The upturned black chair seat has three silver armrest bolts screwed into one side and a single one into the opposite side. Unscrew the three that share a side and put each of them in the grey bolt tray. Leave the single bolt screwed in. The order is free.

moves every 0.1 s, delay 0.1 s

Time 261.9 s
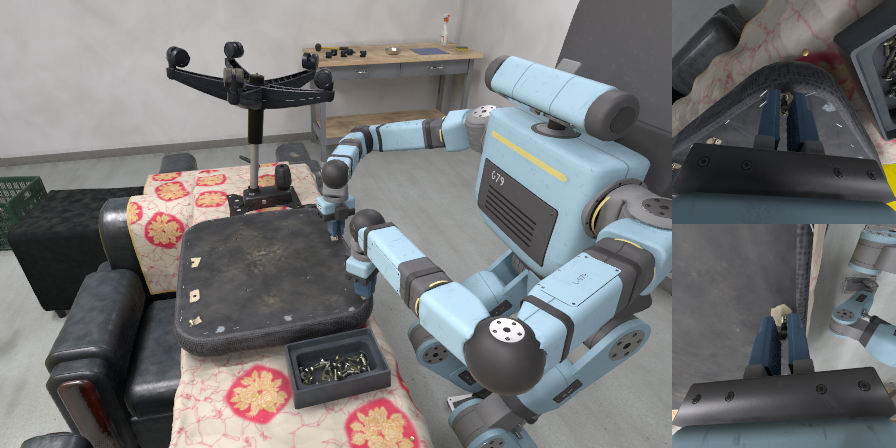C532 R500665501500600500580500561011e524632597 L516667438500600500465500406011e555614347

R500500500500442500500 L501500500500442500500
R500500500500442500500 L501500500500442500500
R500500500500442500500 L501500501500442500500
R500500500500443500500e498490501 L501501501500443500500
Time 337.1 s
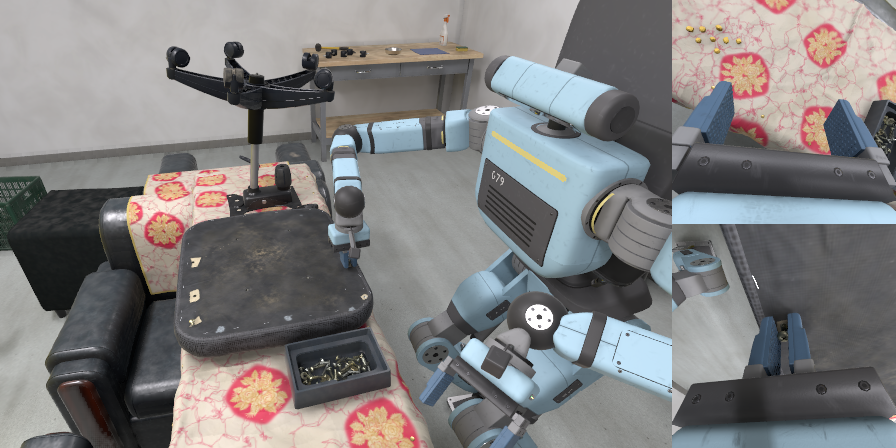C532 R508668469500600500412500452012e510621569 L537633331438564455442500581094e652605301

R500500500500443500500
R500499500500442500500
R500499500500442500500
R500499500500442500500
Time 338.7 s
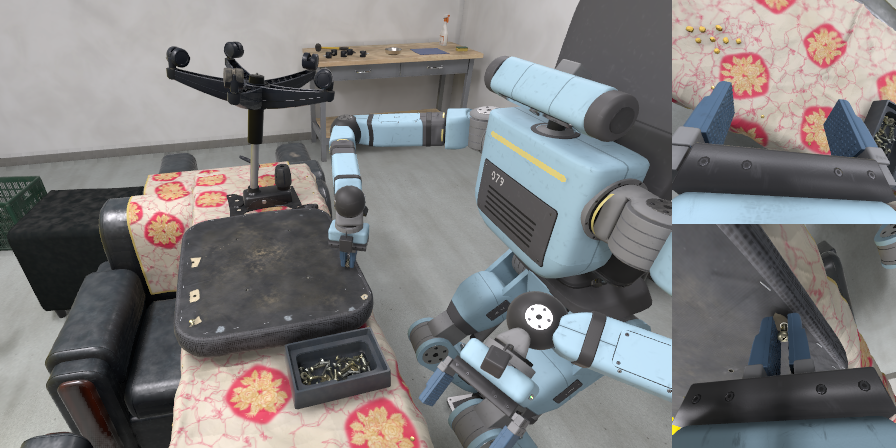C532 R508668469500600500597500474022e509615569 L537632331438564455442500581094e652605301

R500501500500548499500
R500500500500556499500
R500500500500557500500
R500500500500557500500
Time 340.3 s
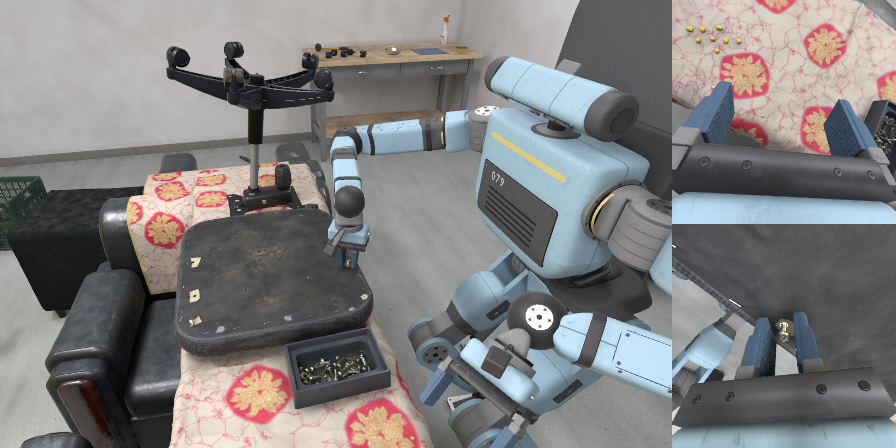C532 R507668469500600500413500549022e511626569 L537633331438564455442500581094e652605301

R500500500500557500500
R500500500500557500500
R500501500500557500500
R500500500500557500500e502507499
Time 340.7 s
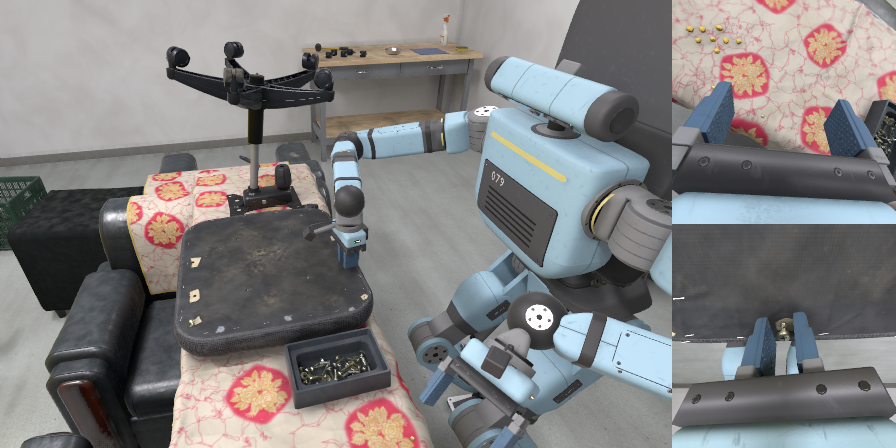C532 R508668469500600500483500599022e512630569 L537633331438564455442500581094e652605301

R500500500500557500500
R500500500500557500500
R500500500500557500500
R500500500500557500500
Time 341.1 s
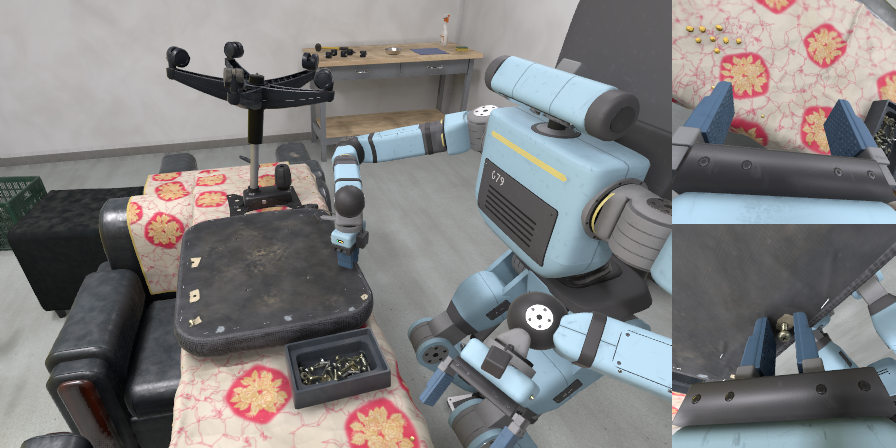C532 R507668469500600500566500575022e513634568 L537633331438564455442500581094e652604301

R500500500500552500478
R500500500500532500500
hold
R500500499500501500500
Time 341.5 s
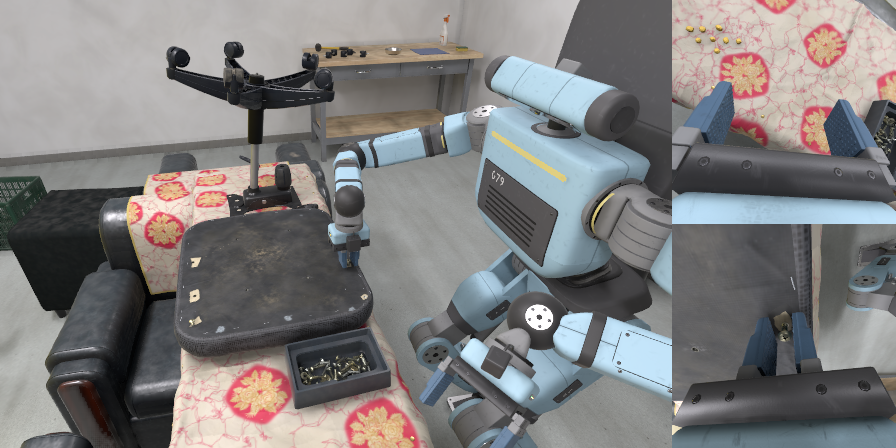C532 R508668469500600500597500524012e514638568 L537632331438564455442500581094e652604301

R500500499500496499500
R500500499500475500500
R500500500500453500500e496487502
R500500500500444500500
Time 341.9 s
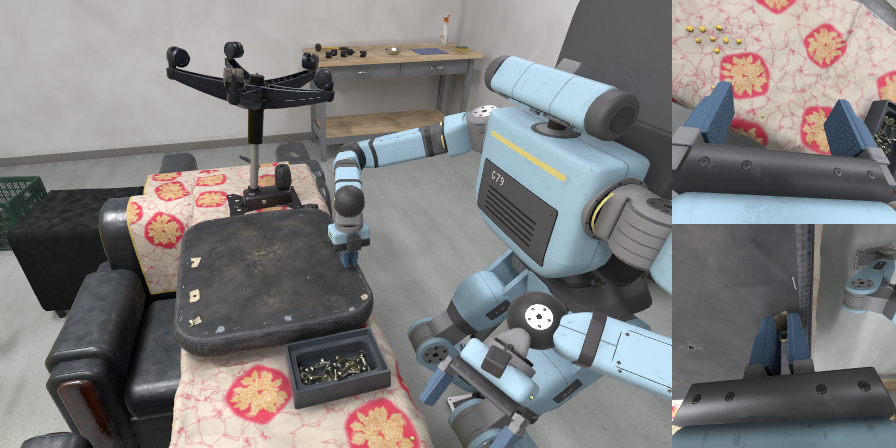C532 R508668469500600500588500548011e513635568 L537632331438564455442500581094e652605301

R500500500500442500500
R500500500500442500500
R500500500500443500500
R500500500500443500500
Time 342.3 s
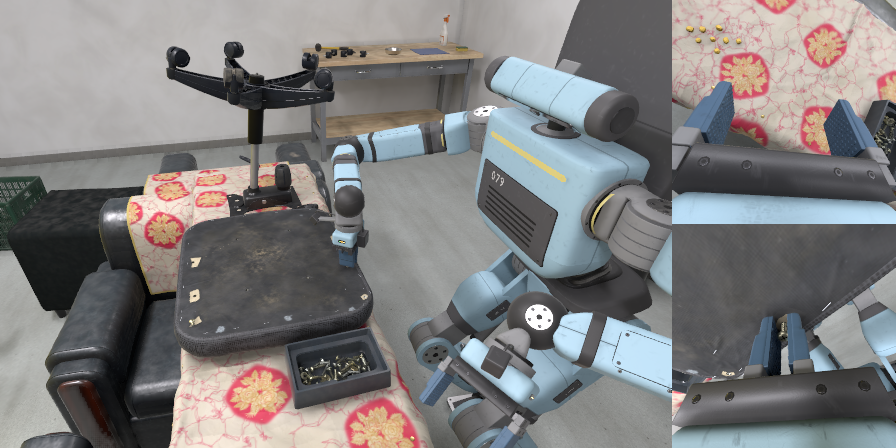C532 R508668469500600500517500599011e512630569 L537632331438564455442500581094e652605301

R500500500500442500500
R500500500500442500500
R500500500500442500500
R500500500499442500500
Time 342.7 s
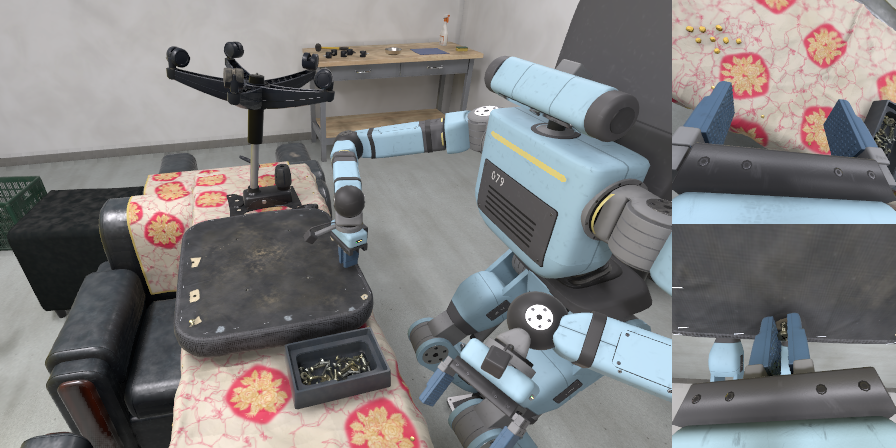C532 R508668469500600500433500575011e511626569 L537633331438564455442500581094e652605301

R500500500499443500500e498488500
R500500500500443500500
R500500500500442500500
R500500500500442500500
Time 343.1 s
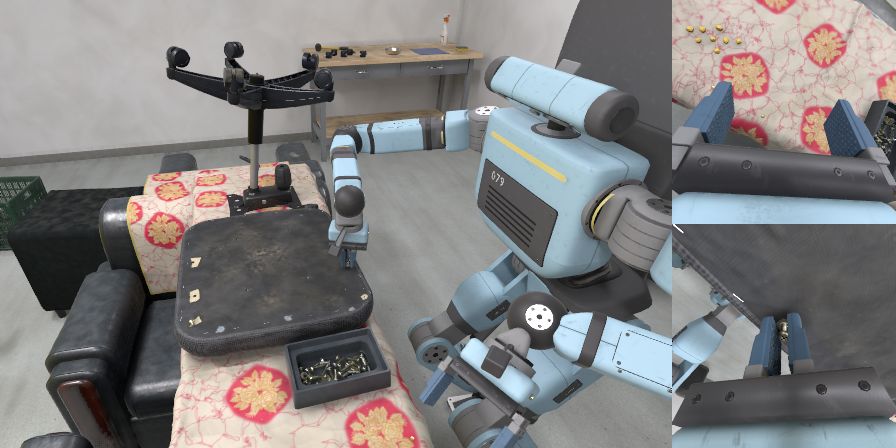C532 R508668469500600500400500495011e510622569 L537633331438564455442500581094e652605301

R500500500500442500500
R500500500500443500500
R500500500500443500500
R500500500500442500500
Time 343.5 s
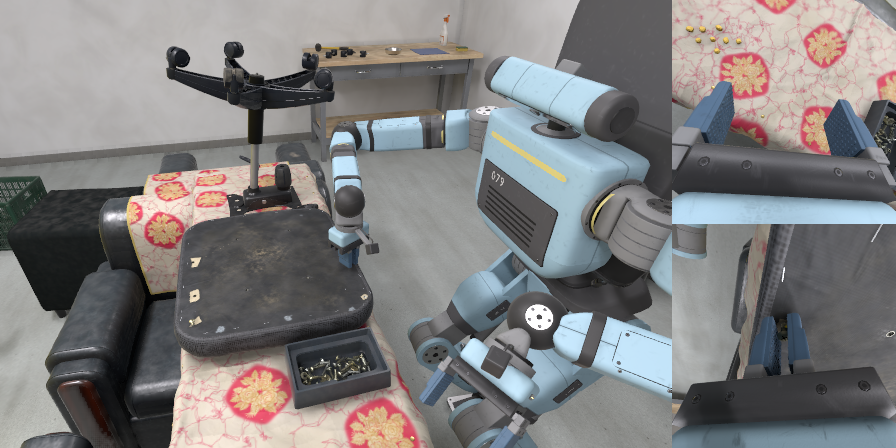C532 R508668469500600500442500419011e510619569 L537633331438564455442500581094e652605301

R499500500500442500500
R499499500500442500500
R500499500500442500500
R500499500499443500500
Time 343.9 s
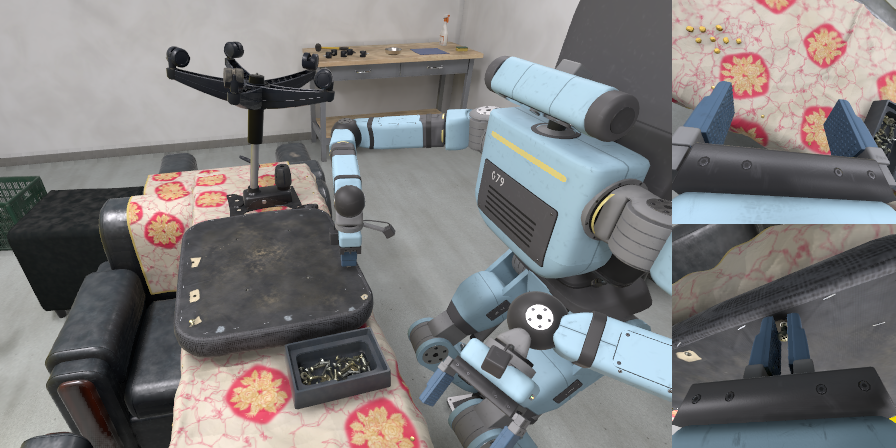C532 R508668469500600500527500404011e509617569 L537633331438564455442500581094e652605301

R500499500499442500500
R500498500500442500500e499491499
R500498499500447500500
R500498499500467500500
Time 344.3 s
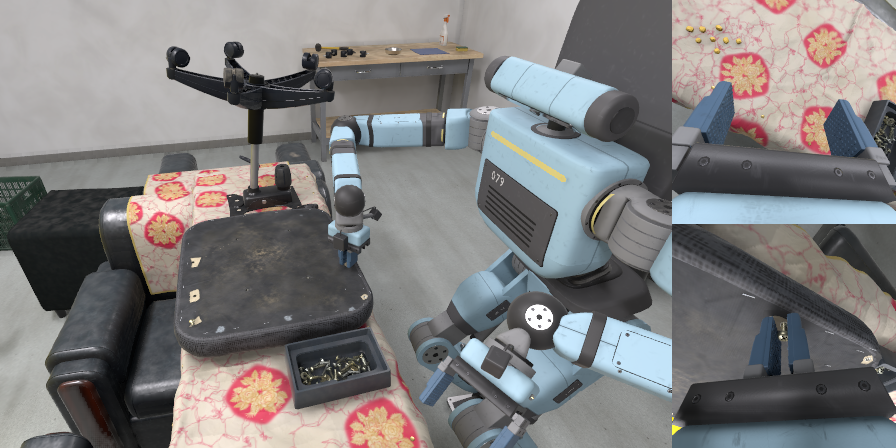C532 R508668469500600500592500460011e509614569 L537632331438564455442500581094e652604301

hold
hold
R500498500500500500500
hold
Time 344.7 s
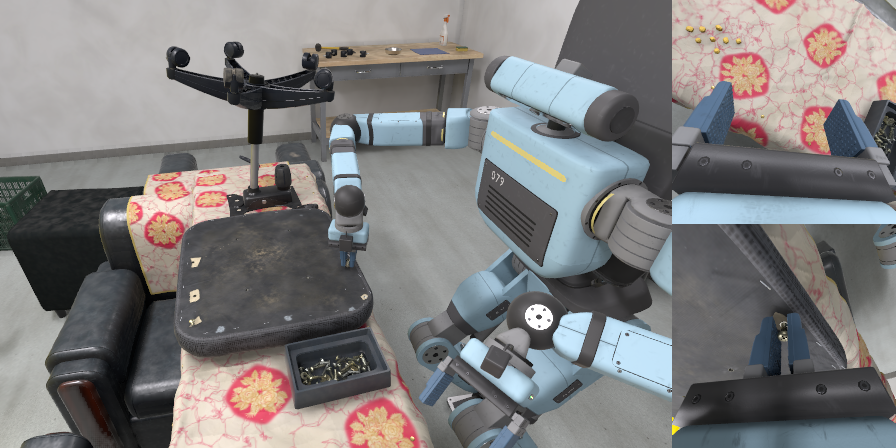C532 R508668469500600500598500479011e509614569 L537633331438564455442500581094e652605301

R500498500500501500510
R500499500500504500500
R500500500500511500500
R500500500500530500500
R500501500500548500500
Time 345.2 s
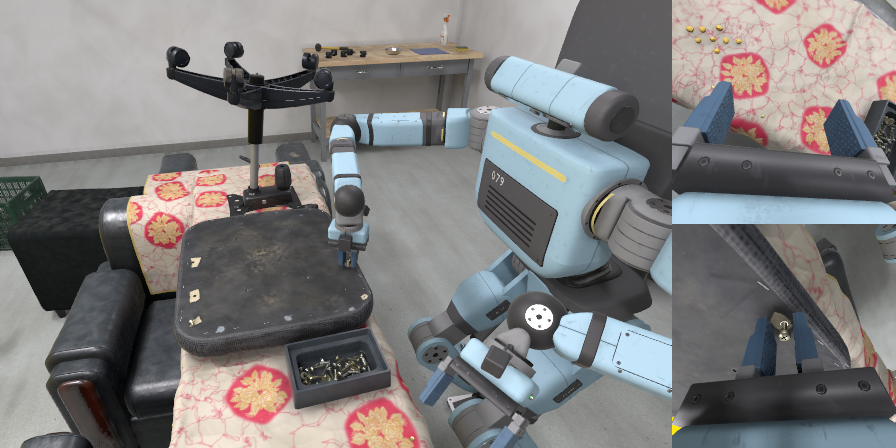C532 R508668469500600500594500465021e509615569 L537632331438564455442500581094e652604301

R500501500500555500500
R500500500500557500500
R500500500500557500500
R500501500500557500500e500502500
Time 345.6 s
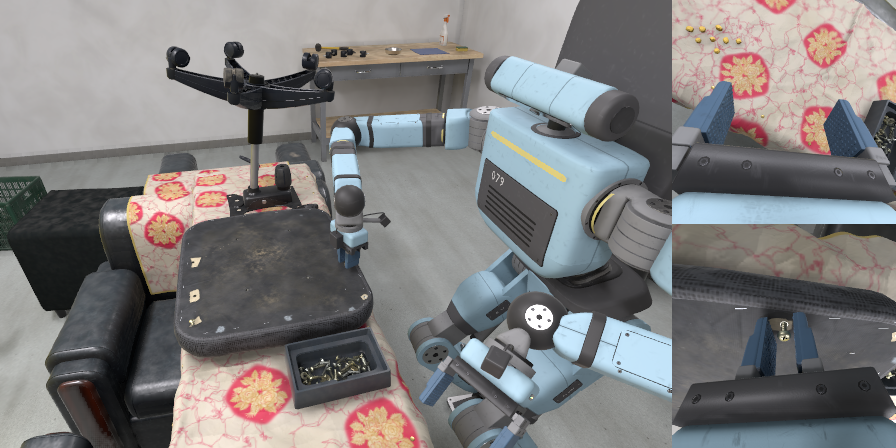C532 R508668469500600500535500406021e509618569 L537633331438564455442500581094e652604301

R500501500500557500500
R500499500500557500500
R500500500500557500500
R500500500500557500500
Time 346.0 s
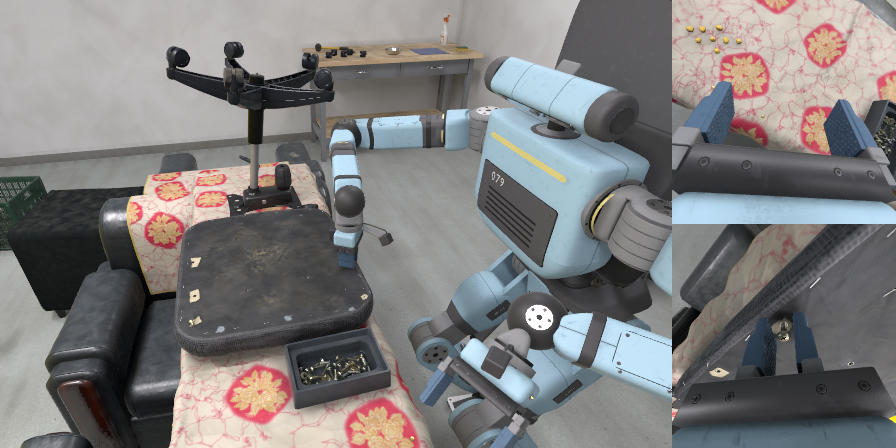C532 R508668469500600500449500414021e510619569 L537633331438564455442500581094e652605301

R500500500500557500500
R500500500500557500500
R500500500500557500500
R500500500500557500500
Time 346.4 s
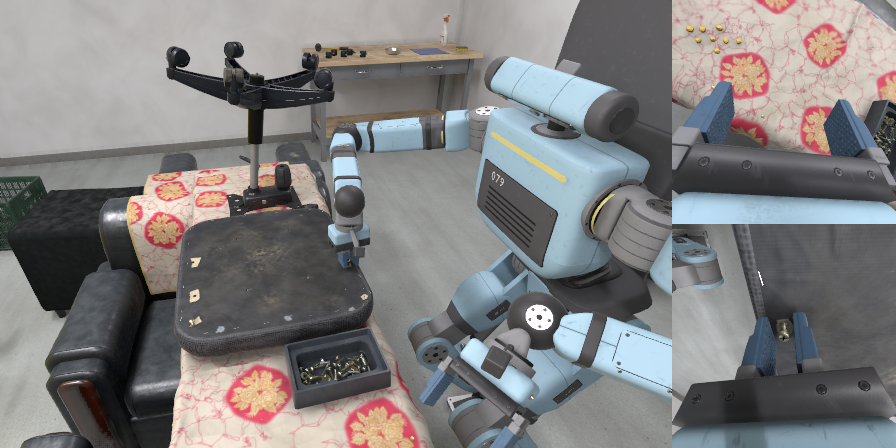C532 R507668469500600500401500485021e510623569 L537633331438564455442500581094e652605301

R500501500500557500500
R500500500500557500500
R500500500500557500500
R500500500500557500500
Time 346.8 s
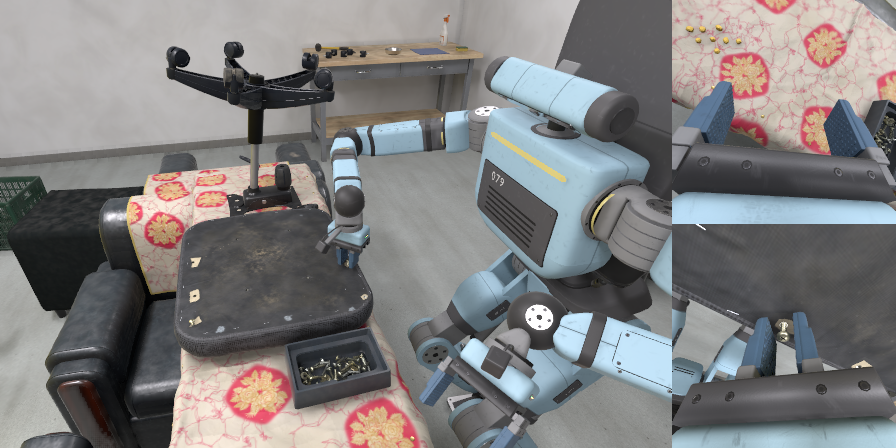C532 R507668469500600500426500567021e511627569 L537633331438564455442500581094e652605301

R500500500500557500500e501504498
R500500500500557500500
R500500500500557500500
R500500500500557500500
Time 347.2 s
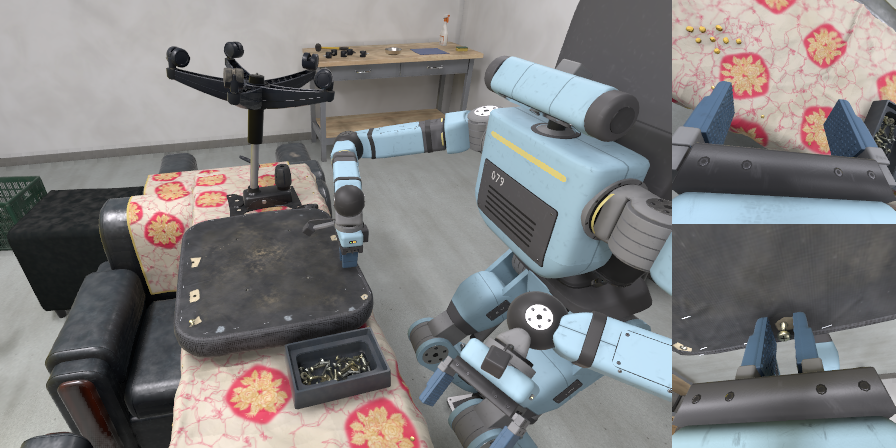C532 R507668469500600500505500600021e512630569 L537633331438564455442500581094e652605301

R500500500501557500500
R500500500500557500500
R500500500500557500500
R500501500500552500479
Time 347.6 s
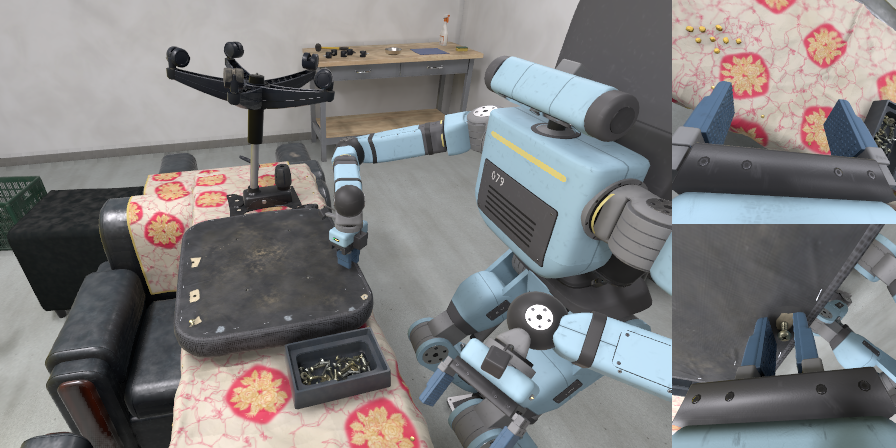C532 R507668469500600500580500559021e513635568 L537633331438564455442500581094e652605301

R500501500500532500500
R500500500500511500500
hold
R500500499500495500500
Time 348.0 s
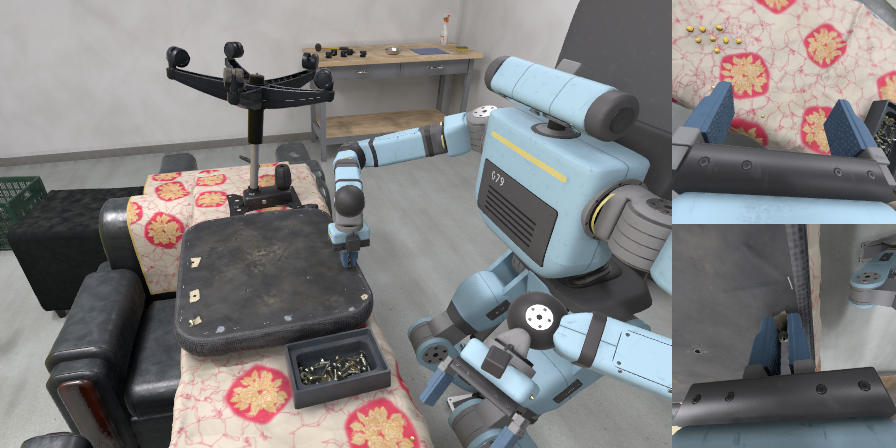C532 R508668469500600500597500523012e513637568 L537632331438564455442500581094e652605301

R500500499500475500500
R500500500500453500500
R500500500500444500500
R500500500500443500500
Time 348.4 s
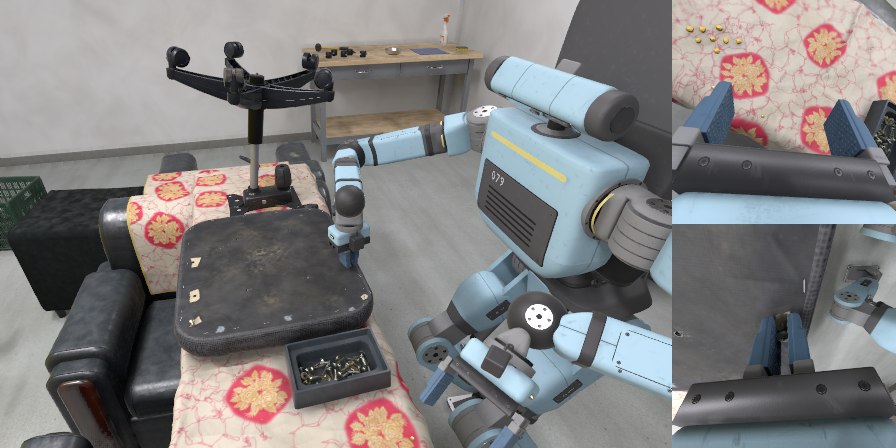C532 R508668469500600500575500567012e512633568 L537633331438564455442500581094e652605301

R500500500500442500500
R500500500500442500500
R500500500500443500500
R500500500500442500500
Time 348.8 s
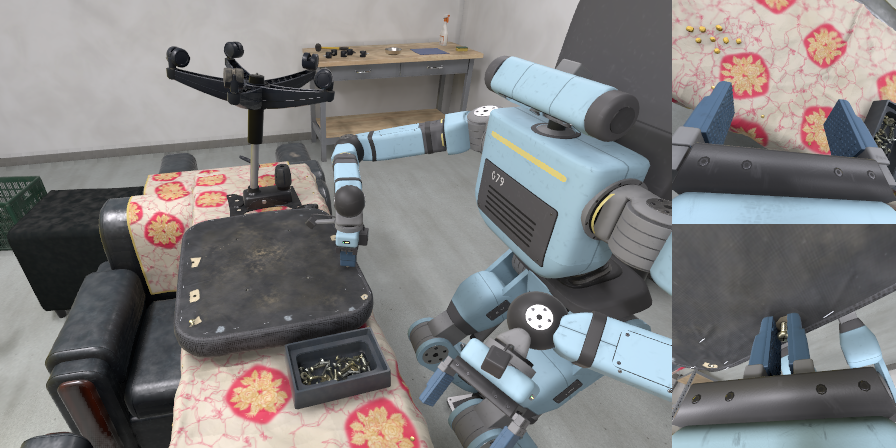C532 R508668469500600500495500600011e511629569 L537633331438564455442500581094e652605301

R500500500500442500500
R500500500500443500500e498489502
R500500500500442500500
R500500500500442500500
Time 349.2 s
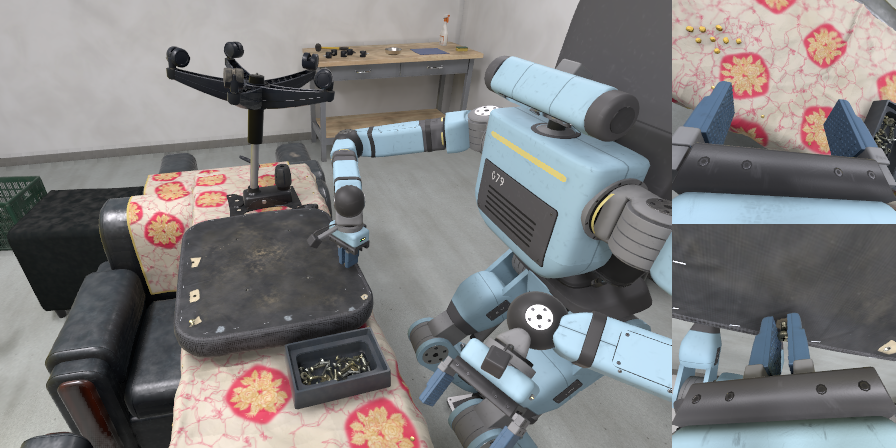C532 R508668469500600500419500558011e510625569 L537632331438564455442500581094e652604301

R500500500500442500500
R500500500500442500500
R500500500500443500500
R500500500500442500500
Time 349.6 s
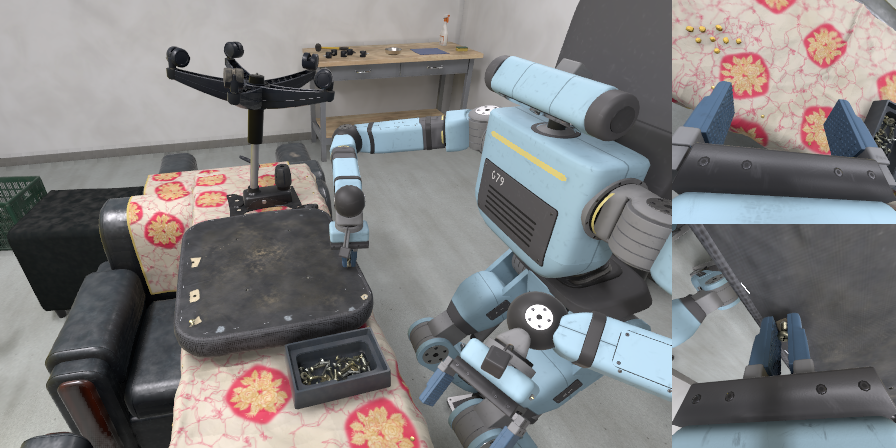C532 R508668469500600500404500472011e510622569 L537633331438564455442500581094e652604301

R500500500500442500500
R500500500500442500500
R500499500500443500500
R500499500500443500500
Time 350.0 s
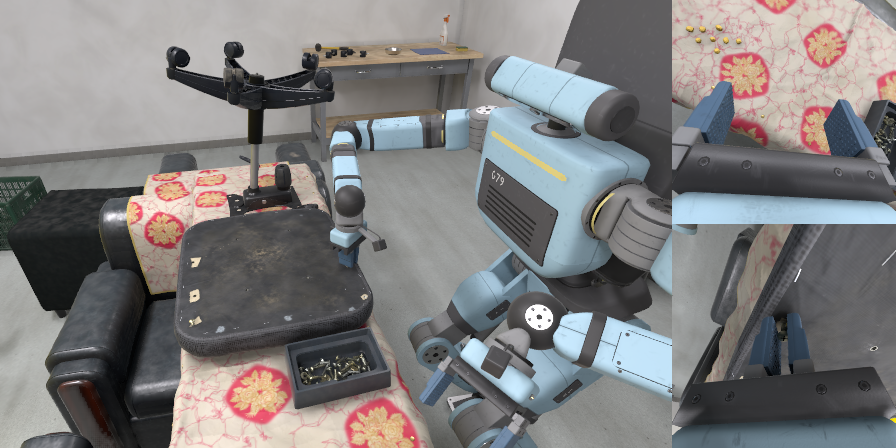C532 R508668469500600500462500408011e510619569 L537633331438564455442500581094e652604301

R500499500500442500500
R500498500500442500500
R500498500500443500500e499491500
R500498500500442500500
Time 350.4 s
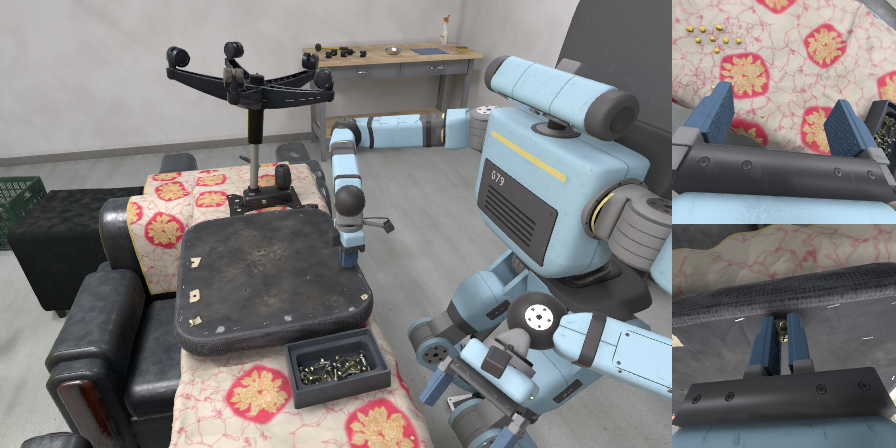C532 R508668469500600500548500412011e509616569 L537633331438564455442500581094e652604301

R500498500500442500500
R500497500500446500500
R500497500500467500500
hold
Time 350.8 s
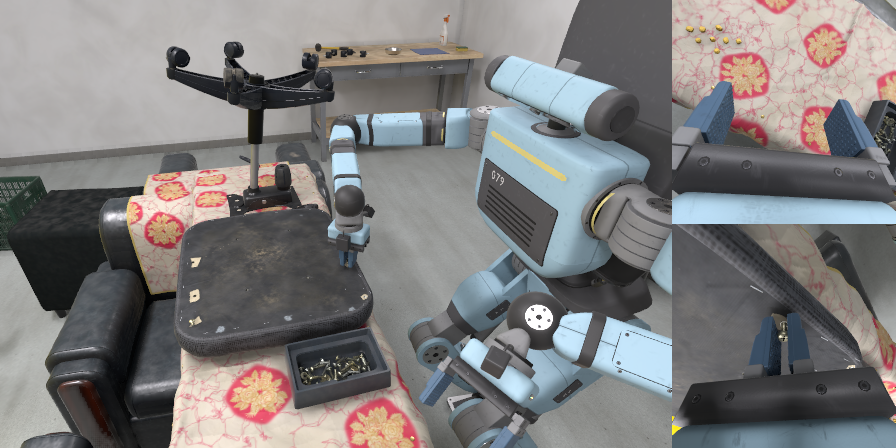C532 R508668469500600500597500475011e509614569 L537633331438564455442500581094e652604301

hold
R500497500500500500500
hold
R500498500500501500510
R500499500500504500500
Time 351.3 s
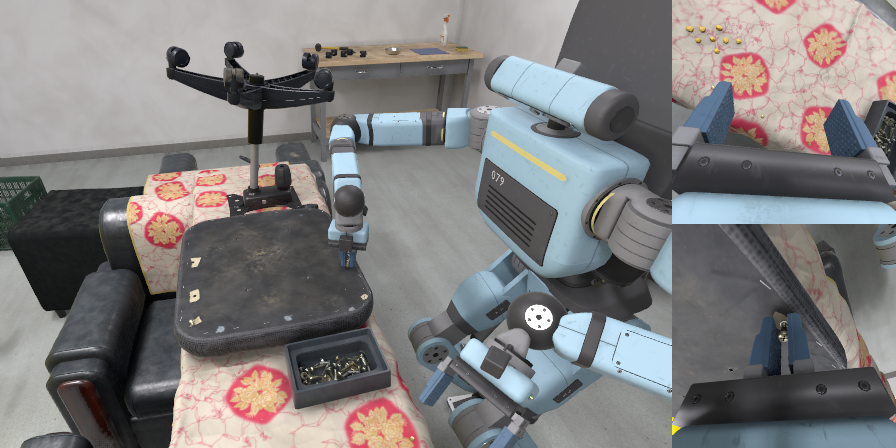C532 R508668469500600500598500478018e509614569 L537633331438564455442500581094e652604301

R500500500500510500500
R500502500500529500500
R500501500500548500500
R500500500500556500500
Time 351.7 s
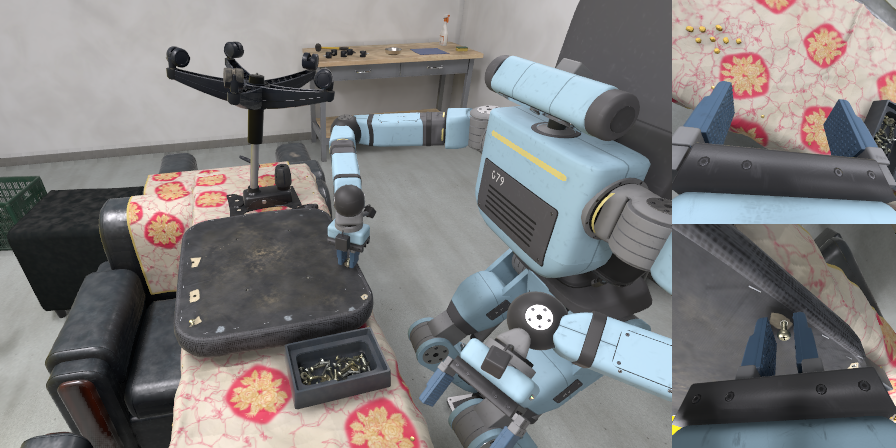C532 R507668469500600500579500439021e509616569 L537633331438564455442500581094e652604301

R500500500500557500500e500502500
R500501500500557500500
R500500500500557500500
R501500500500557500500
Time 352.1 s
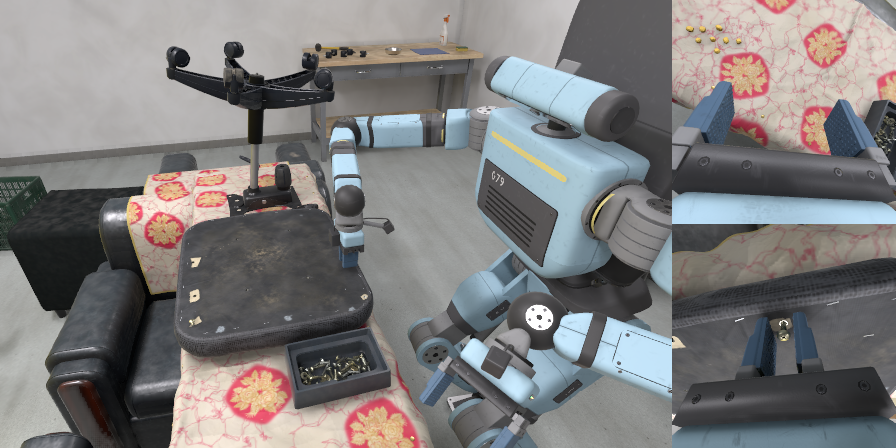C532 R507668469500600500503500400021e509617569 L537633331438564455442500581094e652605301

R501500500500557500500
R500500500500557500500
R499500500500557500500
R500501500500557500500
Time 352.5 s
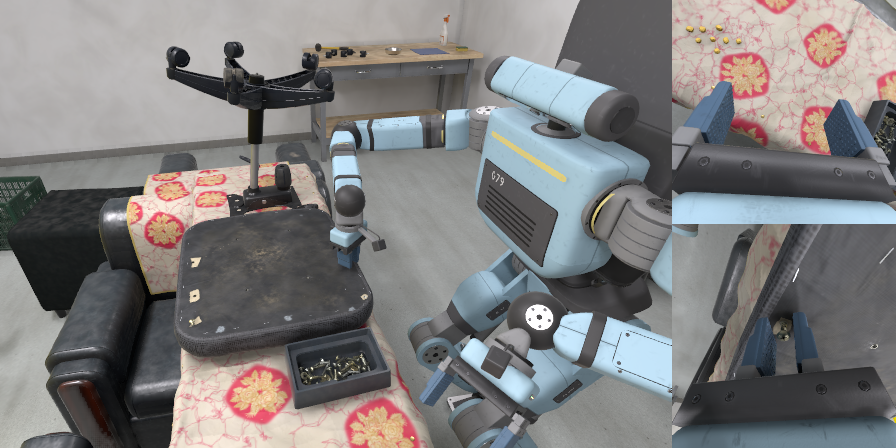C532 R507668469500600500424500435021e510620569 L537633331438564455442500581094e652605301

R500501500500557500500
R500500500500557500500e501505502
R500500500500557500500
R500500500500557500500
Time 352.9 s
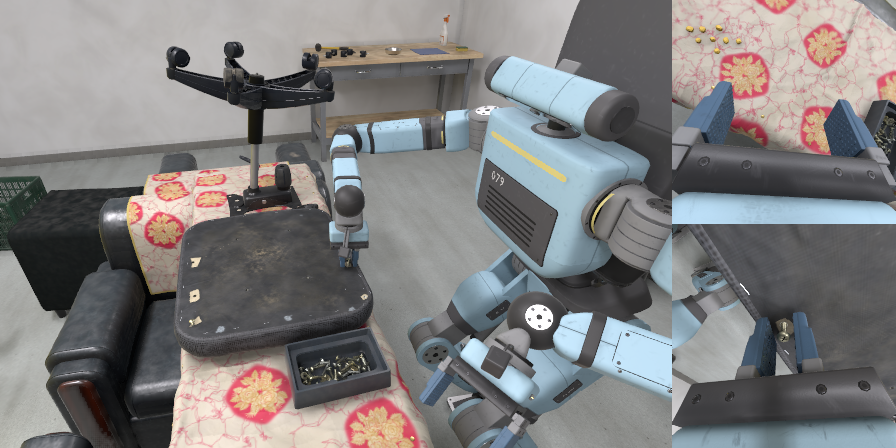C532 R508668469500600500402500518021e510623569 L537633331438564455442500581094e652604301

R500500500500557500500
R500500500500557500500
R500500500500557500500
R500499500500557500500e501505500
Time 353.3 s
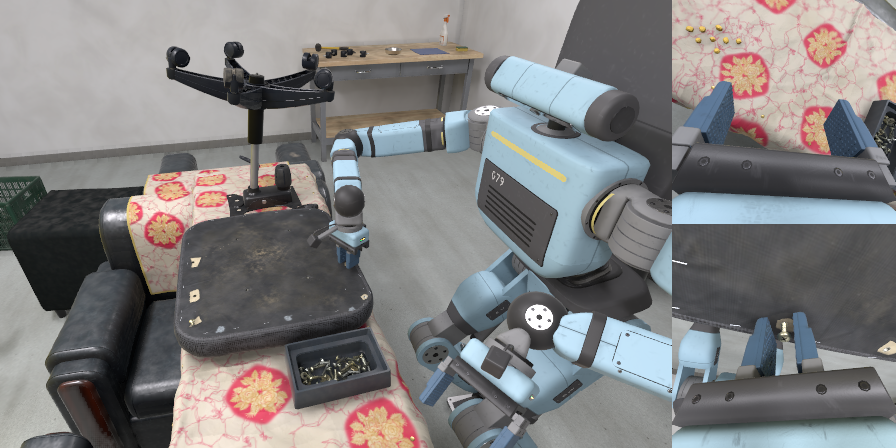C532 R507668469500600500451500587021e511627569 L537633331438564455442500581094e652604301

R500500500500557500500
R500500500500557500500
R500500500500557500500
R500501500501557500500
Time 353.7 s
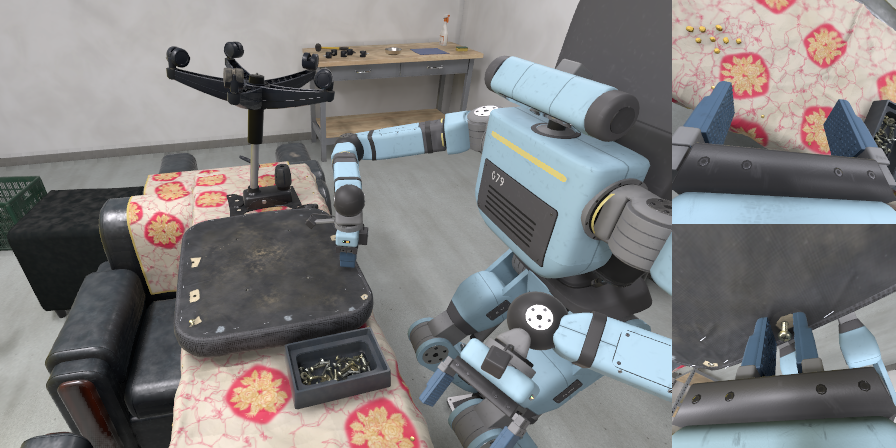C532 R507668469500600500537500593021e512631569 L537633331438564455442500581094e652605301

R500501500501557500500
R500500500500557500500
R500500500500553500479
R500500500500532500500
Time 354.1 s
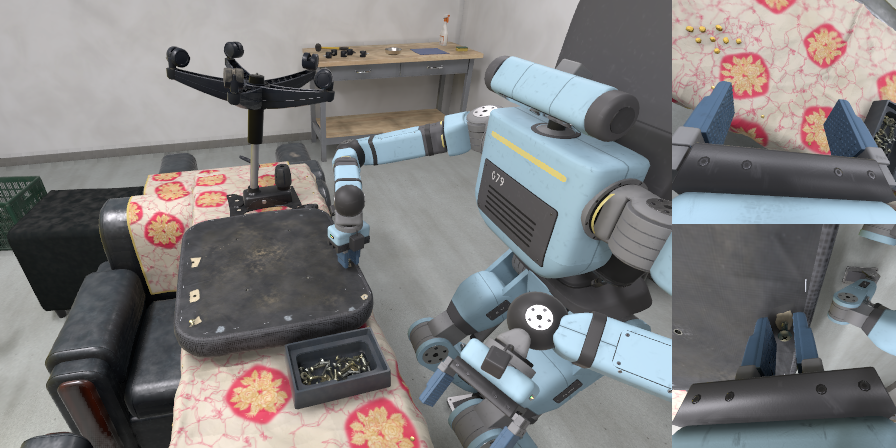C532 R507668469500600500595500532021e513636568 L537632331438564455442500581094e652605301

R500500500500510500500
hold
hold
hold
R500500500500496500500
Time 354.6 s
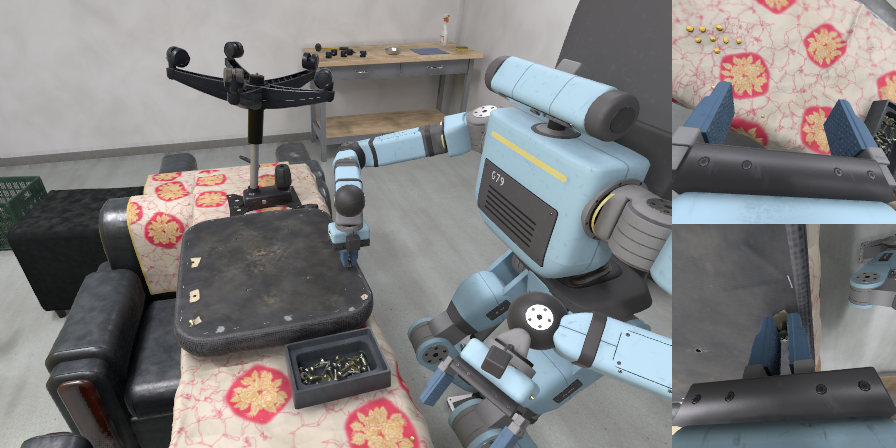C532 R508668469500600500597500524012e513637568 L537633331438564455442500581094e652605301

R500500500500475500500
R500500500500453500500
R500500500500444500500
R500500500500443500500
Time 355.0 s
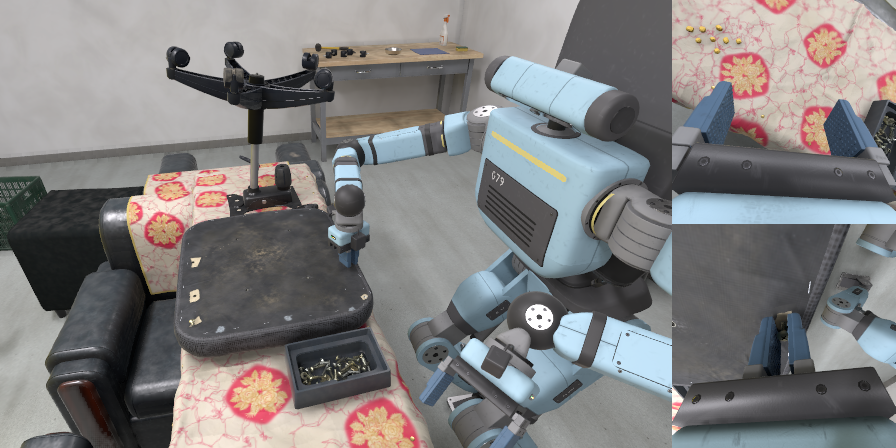C532 R508668469500600500566500575012e512633568 L537633331438564455442500581094e652605301

R500500500500443500500e497487501
R500500500500442500500
R500500500500442500500
R500500500500443500500
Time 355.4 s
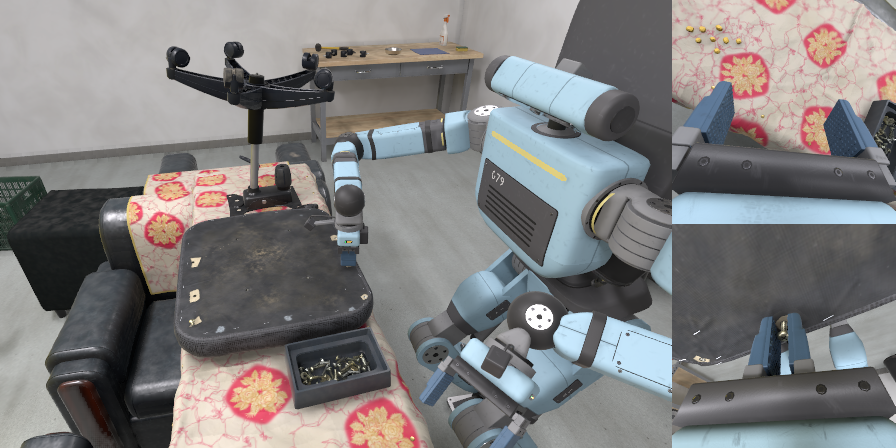C532 R508668469500600500483500599012e511628569 L537633331438564455442500581094e652604301

R500500500500443500500
R500500500500442500500
R500500500500442500500
R500500500500442500500
